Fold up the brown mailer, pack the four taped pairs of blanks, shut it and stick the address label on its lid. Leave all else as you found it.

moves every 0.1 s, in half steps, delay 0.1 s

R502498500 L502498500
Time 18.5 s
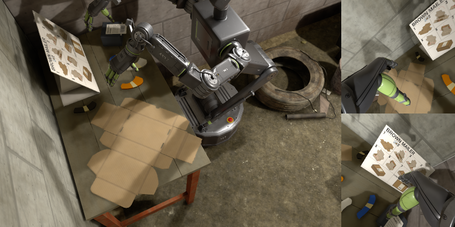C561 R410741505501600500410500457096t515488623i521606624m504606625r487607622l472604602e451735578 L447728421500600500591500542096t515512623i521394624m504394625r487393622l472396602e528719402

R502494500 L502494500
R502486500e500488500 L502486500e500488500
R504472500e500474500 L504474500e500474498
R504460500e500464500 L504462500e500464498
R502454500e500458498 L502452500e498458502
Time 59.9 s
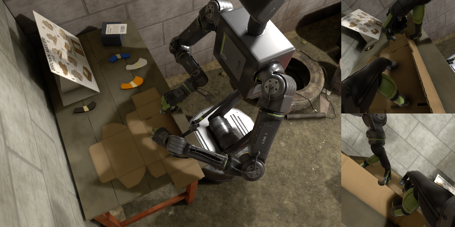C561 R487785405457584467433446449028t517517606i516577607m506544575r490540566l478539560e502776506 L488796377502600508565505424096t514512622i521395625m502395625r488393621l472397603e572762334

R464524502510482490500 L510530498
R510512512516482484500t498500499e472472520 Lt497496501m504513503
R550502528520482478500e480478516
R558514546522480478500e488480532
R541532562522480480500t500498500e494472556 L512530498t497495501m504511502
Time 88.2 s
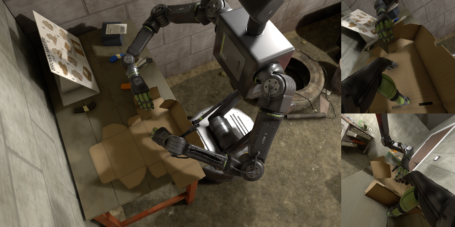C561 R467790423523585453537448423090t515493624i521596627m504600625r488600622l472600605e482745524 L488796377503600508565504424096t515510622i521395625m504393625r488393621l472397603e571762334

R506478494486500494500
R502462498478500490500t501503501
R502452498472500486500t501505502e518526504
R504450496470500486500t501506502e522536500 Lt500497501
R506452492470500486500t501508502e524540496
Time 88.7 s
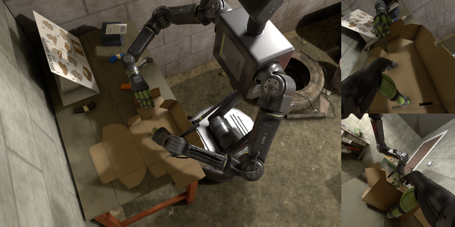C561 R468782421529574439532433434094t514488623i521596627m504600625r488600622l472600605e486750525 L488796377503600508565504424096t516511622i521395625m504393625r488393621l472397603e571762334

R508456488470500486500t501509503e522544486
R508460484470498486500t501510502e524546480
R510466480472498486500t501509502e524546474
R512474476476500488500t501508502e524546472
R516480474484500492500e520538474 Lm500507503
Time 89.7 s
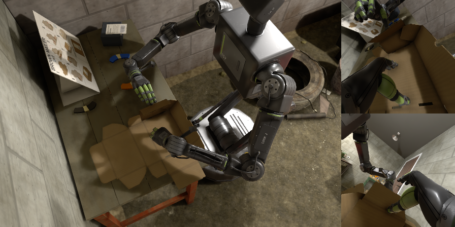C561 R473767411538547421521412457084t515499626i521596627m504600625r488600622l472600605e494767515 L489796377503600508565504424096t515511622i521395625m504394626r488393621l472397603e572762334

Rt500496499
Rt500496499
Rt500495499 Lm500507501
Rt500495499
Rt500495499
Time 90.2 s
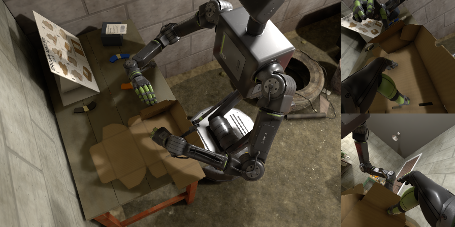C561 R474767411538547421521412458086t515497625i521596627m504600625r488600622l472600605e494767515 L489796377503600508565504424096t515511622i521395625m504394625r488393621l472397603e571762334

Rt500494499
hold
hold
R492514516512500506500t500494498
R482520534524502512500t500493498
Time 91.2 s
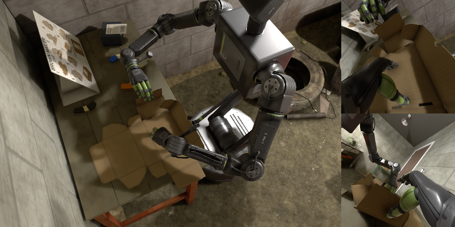C561 R468768421530572437531431435093t515490623i521596627m504600625r488600622l472600605e488754524 L489796377503600508565504424096t515511622i521395625m504394625r488393621l472397603e572762334

R504448490530500514500t500509501i500503498m500494500r500494500l500495502
R508452482528502512500t500512501i500496499m500490500r500490500l500492504
R508464480528506512500t500506500i500496498m500495500r500495500 L510520498
R508480482526512508500t500504500m500495500r500495500 L510490498
R510494486522520504500t500501500i500505499m500499500 L508456498498498494500t502498501m501507502
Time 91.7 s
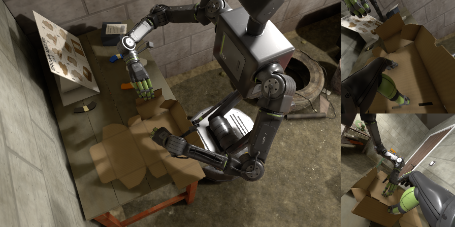C561 R469758418519589459536455418075t515501625i521591626m504592625r488593622l472593608e479740522 L489796377504600508564504424096t515509623i521395625m503393626r488393621l472397603e572762334

R514502488520524502500t500510501i500502501m500495500 L506432496500486500500t500502500m501503500
R516502488520524502500t500502500i500496500m500499500 L510430494502474506500t500504500m500496498
R516504486520526502500t500507500i500493500m500498500 L518440490502466508500t499503500m500494498
R516506484520526502500t501515499i500489500m500496499e486474486 L520446484504462508500t499502500
R516508480520524502500t500498500i501500500m500501500e484478480 L524456480504462510500
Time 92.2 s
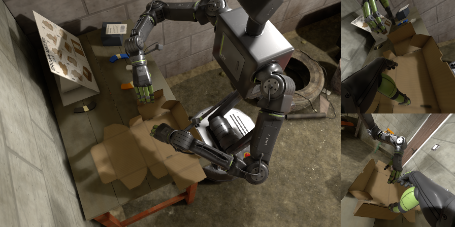C561 R472759415509596475517474405065t515508625i521589626m504589625r488590622l472592608e477734521 L492780375499600509579507439096t515512623i521395625m504395626r488393621l472397603e578758329

R518512474518526500500e484488468 L528466480504464510500
R524520462516528498500i500504499m500503500e482494456 L532478480502464510500
R530528450514528496500e482504442 L536488480500462508500
R532538446514528496500 L548498482498462508500
R530546448512528496500 L560504487498464508500
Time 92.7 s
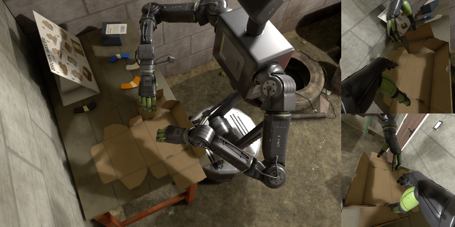C561 R478766405507599489492490401069t515505625i521589625m504590625r488590622l472592608e472733508 L500774369486599508594516470096t515513623i521395625m504394625r488393621l472397603e595756326

R522558460510526496500 L570508489498464508500
R514570476508522496500 L572510489496464508500
R508584490506516498500 L546504494496478504500
R504592496506512500500 L516500500
R500580498502508500500
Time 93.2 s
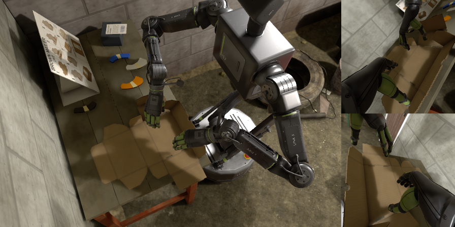C561 R483785397508600497473500404069t515505625i521589625m504590625r488590622l472592608e474744498 L514775366478598501598522496096t515513623i521395625m504394625r488393621l472397603e612752326

R500554500 L498500502500500500500
R502532502
R502518502500500500500
R502512502
R502514504m500500501
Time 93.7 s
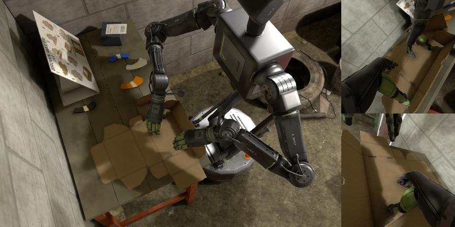C561 R483796397508600497470500405069t515505625i521589625m504589624r488590622l472592608e477749498 L514776366478598501598522496096t515513623i521395625m504394625r488393621l472397603e612753326

R502516504
R500520506t500500499
R496520510
R486520518m500503502
R470520528504502498500e498490522
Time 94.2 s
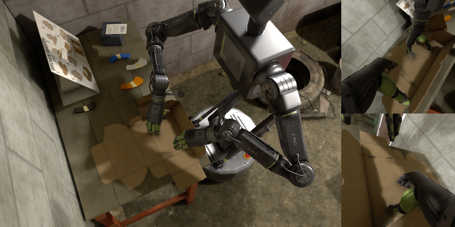C561 R482796397508600496470499405070t516504624i521589625m505588624r488590622l472592608e477749499 L514776366478598501598522496096t515513623i521395625m504394625r488393621l472397603e612753326

R456520536504504498500
R448520540504504498500
R448520540504504498500m498502502
R452520538504504498500t498499501
R460520534504504496500
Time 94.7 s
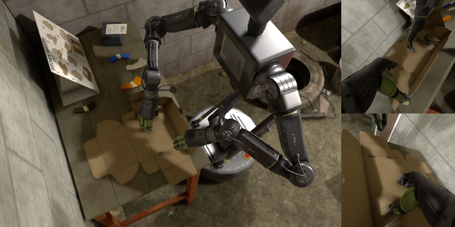C561 R471796403507600495468498405069t516505624i521589625m505590625r488590622l472592608e476745506 L514776366478598501598522496096t515513623i521395625m504394625r488393621l472397603e612753326

R470520528
R480520522
R490522516504502498500t498498500
Rm498501502
hold
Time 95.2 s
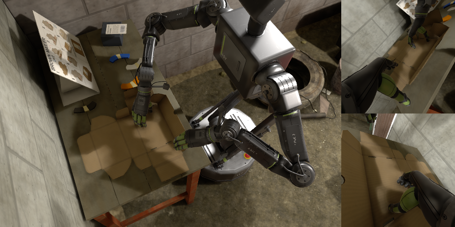C561 R466796407507600495467498406069t515506625i521589625m504590625r488590622l472592608e476744508 L515776366478598501598522496096t515513623i521395625m504394625r488393621l472397603e612753326

Rt498497499
Rm498502501
hold
Rt498497500 L496500500
L494500500
hold
Rm499502501
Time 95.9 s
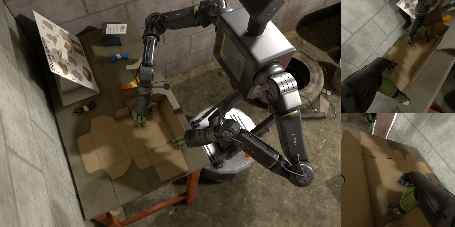C561 R466796407507600495467498406069t515505624i521589625m504589625r488590622l472592608e476744509 L514776366478598501598522496096t515513623i521395625m504394625r488393621l472397603e612753326

hold
Rt499496500
Lm500501500
Li498499499m500515500r500509501l500501500
Li496499499m500541488r500538497l502520506
Rm499502501 Li495499499m501555465r501563471l505550498
Lm502544452r502555452l507561470
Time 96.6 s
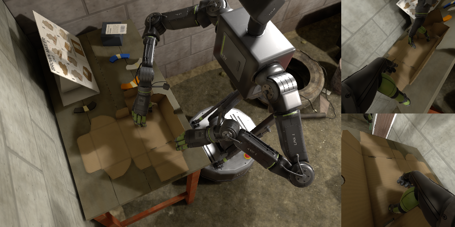C561 R466796407507600495467498406069t515505625i521589625m504589625r488590622l472592608e476744508 L514776366478598501598522496081t515512623i517398625m504436612r488433616l474421609e612753326

Lm502521463r502527451l504540452
Rt499495499 Lr501504472l501514462
Lm500501494r500499490l500500485
Lm500500498r500499497
R496520512 L498502506t500488501i499511500r500500498l501499497
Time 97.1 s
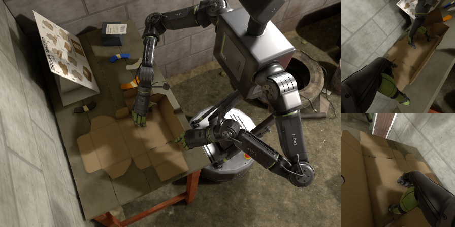C561 R466796407507600495467498406071t514503624i521589625m504589625r488590622l472592608e476744509 L514776366478598501598522496070t515512623i516398625m506456574r490460567l478462563e612753326

R496520516t500497500 L498508510i499512500
R494520518 L498510514500502500500t500487501
R494520520t500498500 L498510516t500490496i500510487l500500499
R494520520 L498512516t500488489i501512482
R496520518t500498500 L498512516t501487483i501510484
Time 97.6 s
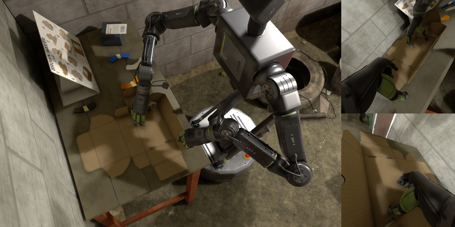C561 R464796409507600495467498406071t515504624i521589625m504590625r488590622l472592608e476743510 L514779369478598501598522495040t515492621i515419615m506456574r490460566l479461560e611756328

L498512514500502498500t501492488i501502493
L498510514t500496492i500501499
R500522510t501497500 L498510514500502500500t499499499i500502499
R502522506 L498512516t500496500i501505499m500500498r500500498l500500498
R504524502m500500502 L498512516t500499500i500501500m500500499r500501500l500500499
